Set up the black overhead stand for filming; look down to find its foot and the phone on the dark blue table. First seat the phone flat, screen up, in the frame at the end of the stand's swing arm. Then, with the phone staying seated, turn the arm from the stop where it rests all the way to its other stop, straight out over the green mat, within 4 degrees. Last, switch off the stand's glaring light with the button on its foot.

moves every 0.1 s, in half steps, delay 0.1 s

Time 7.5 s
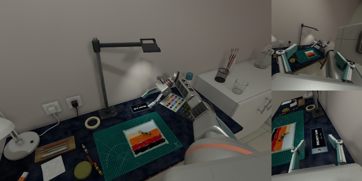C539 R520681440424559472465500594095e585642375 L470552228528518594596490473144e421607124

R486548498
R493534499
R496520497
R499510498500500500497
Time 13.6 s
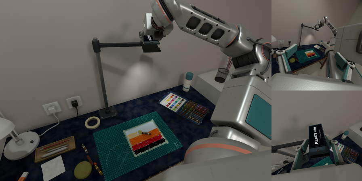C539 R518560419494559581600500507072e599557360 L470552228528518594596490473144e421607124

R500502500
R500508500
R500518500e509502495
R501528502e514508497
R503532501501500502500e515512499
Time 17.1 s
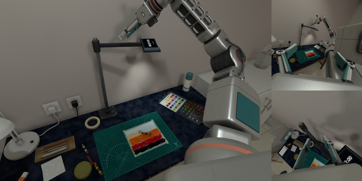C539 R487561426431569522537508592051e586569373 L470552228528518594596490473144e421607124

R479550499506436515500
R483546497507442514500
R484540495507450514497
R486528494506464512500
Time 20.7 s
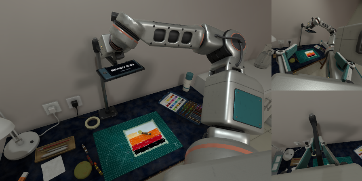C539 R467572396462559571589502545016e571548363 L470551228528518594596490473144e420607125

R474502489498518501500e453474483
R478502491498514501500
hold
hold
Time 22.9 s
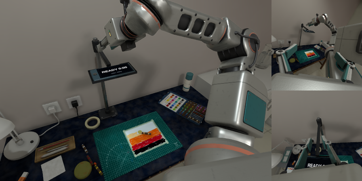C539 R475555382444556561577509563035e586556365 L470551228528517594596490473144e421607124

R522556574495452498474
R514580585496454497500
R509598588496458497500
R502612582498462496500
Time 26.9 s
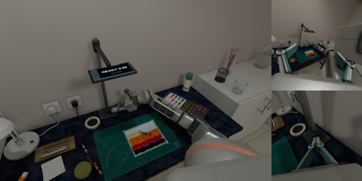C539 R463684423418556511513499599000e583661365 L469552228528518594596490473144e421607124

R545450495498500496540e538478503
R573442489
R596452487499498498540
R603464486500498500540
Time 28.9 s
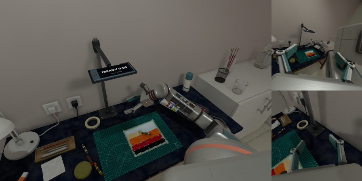C539 R488672420419557511513500599100e602657359 L470551228528518594596490473144e420607125

done
